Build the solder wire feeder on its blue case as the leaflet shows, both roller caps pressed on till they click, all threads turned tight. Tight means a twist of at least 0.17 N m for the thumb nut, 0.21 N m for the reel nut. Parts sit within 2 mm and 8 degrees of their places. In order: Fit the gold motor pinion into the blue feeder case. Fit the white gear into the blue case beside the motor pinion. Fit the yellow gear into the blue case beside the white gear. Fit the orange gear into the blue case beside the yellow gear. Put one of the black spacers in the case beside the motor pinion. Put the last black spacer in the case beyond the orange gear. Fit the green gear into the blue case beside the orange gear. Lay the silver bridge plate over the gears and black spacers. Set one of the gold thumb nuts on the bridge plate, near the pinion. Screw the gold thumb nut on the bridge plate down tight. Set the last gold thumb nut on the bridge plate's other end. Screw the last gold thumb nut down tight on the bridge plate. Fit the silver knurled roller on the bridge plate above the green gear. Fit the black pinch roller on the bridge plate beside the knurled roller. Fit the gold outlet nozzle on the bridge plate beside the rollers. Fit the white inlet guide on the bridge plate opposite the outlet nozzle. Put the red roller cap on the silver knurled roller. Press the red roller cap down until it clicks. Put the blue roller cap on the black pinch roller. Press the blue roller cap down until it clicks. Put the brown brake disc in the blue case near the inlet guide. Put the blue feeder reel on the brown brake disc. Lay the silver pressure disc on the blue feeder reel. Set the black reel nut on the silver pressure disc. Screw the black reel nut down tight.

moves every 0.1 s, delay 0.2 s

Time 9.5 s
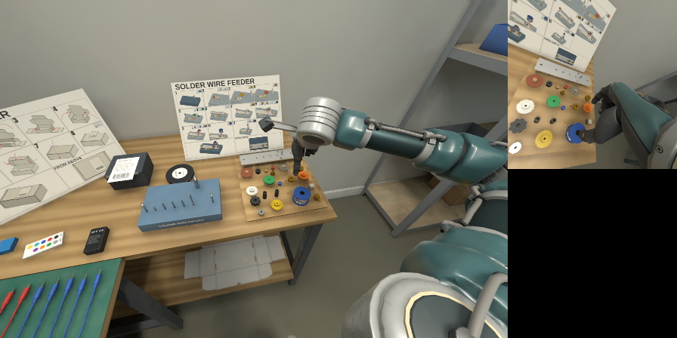C544 R530598358500600500522500598037t515510625i515581625m506544574r490540566l479539560e602555300 E469544

R491515512501519500500t500498500e478501524
R491515512501519500500t501509498i501488497m500500499r500500498l500501499
R491514512500519500500t500502500i500498500m501500500r500500499l500501500
R491515512500519500500t500508499i500495499m500500499
R491515512500518500500t501517496i502485496m500500497r500500498l500500498
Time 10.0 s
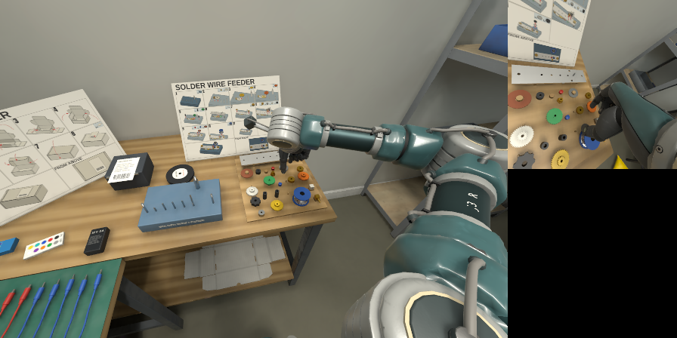C544 R526607365500600500555500584021t515520624i516569625m506544574r490540566l479539560e590556314 E469544

R491515512500518500500t499500500i499503500m500500501r500500501l500499500
R491514512500519500500t499494501m500500502r500500501
R491514512500519500500i498511503
R492514512501518499500
R492514511500518499500e475505512
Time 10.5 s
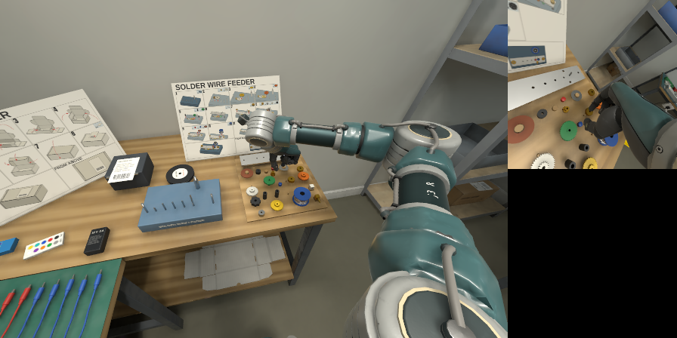C544 R521616372499600500580501559012t515528624i516566624m507544574r490540566l479539559e577560323 E469544

R493512509500515500500
R494509508501512500500
R496506505501508500500
R497503502500505500500
R499501500500503500500
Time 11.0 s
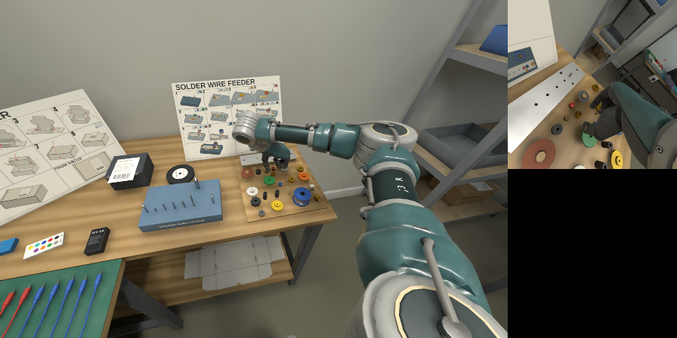C544 R518623378500600500594500533018t515524624i515570626m506544574r490540566l478539559e565563329 E469544

hold
hold
hold
R501502500500502500500
R502505501500505500500
R502509501500506500500
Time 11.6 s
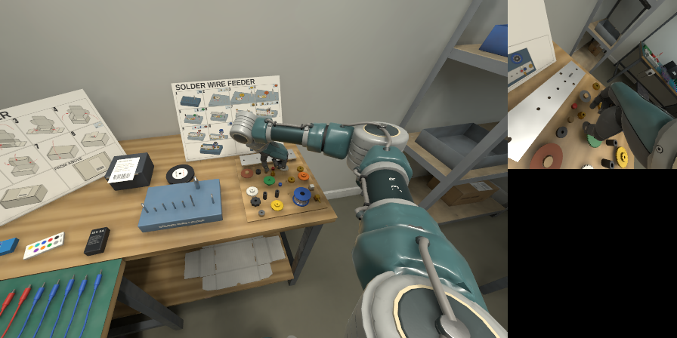C544 R517624379500600500596500528018t515524624i515570626m506544574r490540566l479539559e563564330 E469544

R502511500500505500500
R501511499
R500508499501501500500
R500504499
hold
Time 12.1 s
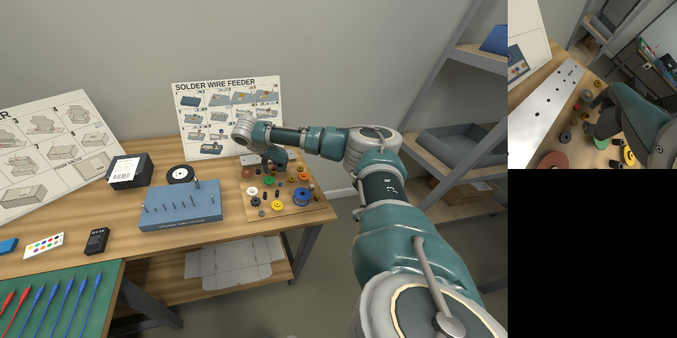C544 R518629380500600499598500520018t515524624i515570626m506544574r490540566l478539559e561566330 E469544

hold
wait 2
R500500499
R500502499
R500504499
R500505498
